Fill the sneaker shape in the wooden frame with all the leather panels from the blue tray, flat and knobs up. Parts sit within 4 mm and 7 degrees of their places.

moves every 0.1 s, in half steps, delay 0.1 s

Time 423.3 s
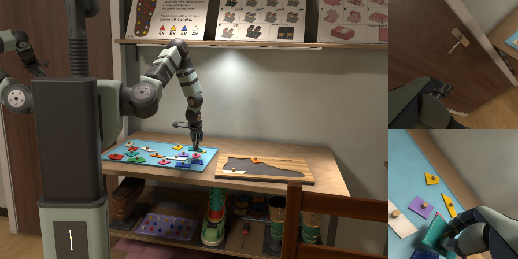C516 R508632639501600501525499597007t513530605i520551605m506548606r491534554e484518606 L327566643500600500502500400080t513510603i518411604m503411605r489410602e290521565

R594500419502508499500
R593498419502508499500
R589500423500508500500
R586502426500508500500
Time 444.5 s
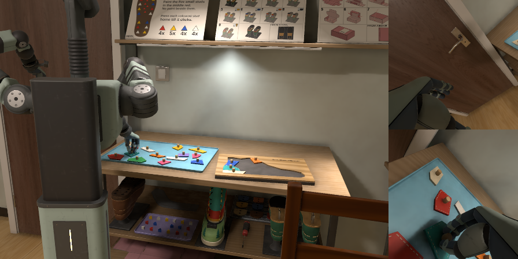C516 R425645659500600500554500584008t512527605i520548606m505546606r491534555e438539621 L327566643500600500502500400080t513510603i518411604m503411605r489410602e290521565

R502492499
R502484499
R501476498
R501470498
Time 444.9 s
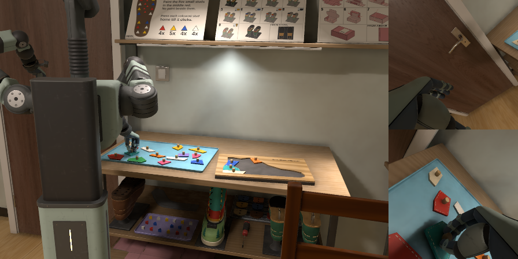C516 R425643659500600500554500584007t513528604i520548606m505548605r491534554e438537620 L327566643500600500502500400080t513510603i518411604m503411605r489410602e290521565

R501478498
hold
hold
hold
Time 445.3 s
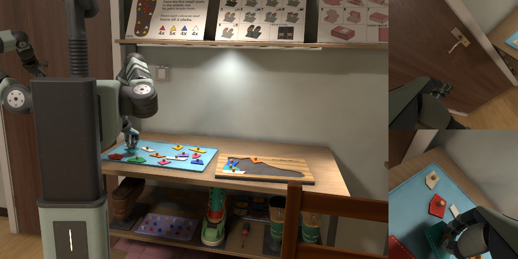C516 R425639659500600500554500584007t513528604i520548606m505548605r491534554e439534619 L327566643500600500502500400080t513510603i518411604m503411605r489410602e290521565

R502492499
R504482499500498500500
R507472496t499502500i500499500r500500499
R517466495
R539470492500496500500
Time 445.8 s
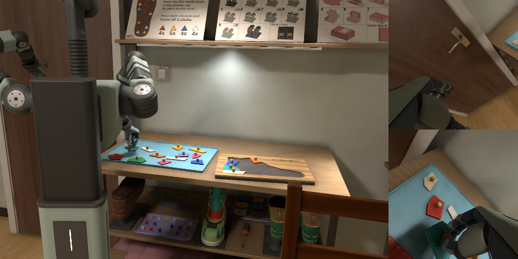C516 R426636658500600500553500585008t513528604i520548606m505548605r491534554e440531618 L327566643500600500502500400080t513510603i518411604m503411605r489410602e290521565

R561480488500492500500
R587490484501490502500
R607496480501486502500
R618500476501486502500
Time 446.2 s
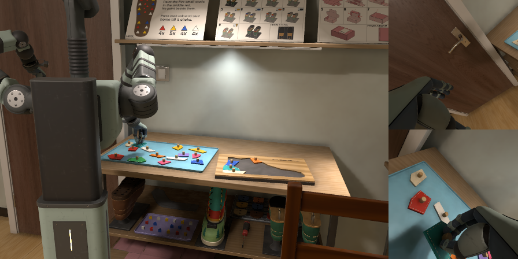C516 R438632656500600500549500587008t512528605i520548606m505548605r491534553e452525617 L327566643500600500502500400080t513510603i518411604m503411605r489410602e290521565

R624500475500486500500
R624498475500484500500
R624498475501484502500t501503499
R627500476501484502500
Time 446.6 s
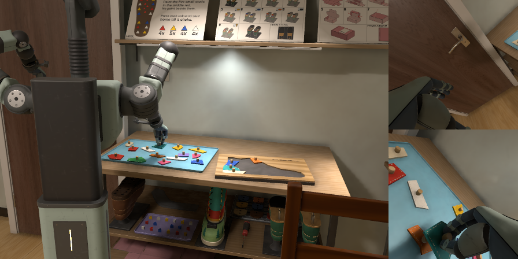C516 R461632652500600500540500592008t512528605i520548606m505548605r491534553e478521611 L327566643500600500502500400080t513510603i518411604m503411605r489410602e290521564

R627500476500484500500
R625498477500484500500
R623498477501484502500
R623500477501482502500
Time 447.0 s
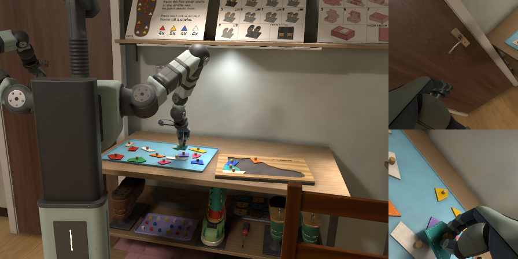C516 R489632647499600500529500596007t512528604i520548606m505548605r491534553e508524590 L327566643500600500502500400080t513510603i518411604m503411605r489410602e290521564

R622502475500482500500e532506442
R624502475501484498500e497488490
R627500478501486498500e494494508
R627498478502486499500e513518494
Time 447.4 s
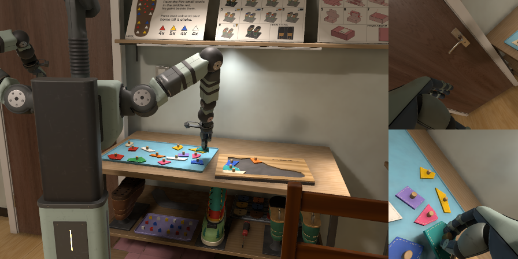C516 R520632641499600501516500599007t512528604i520548606m505548605r491534553e516525577 L327566643500600500502500400080t513510603i518411604m503411605r489410602e290521565

R627498476502484499500
R624500475500484500500
R616502477500486500500
R599510482502490499500
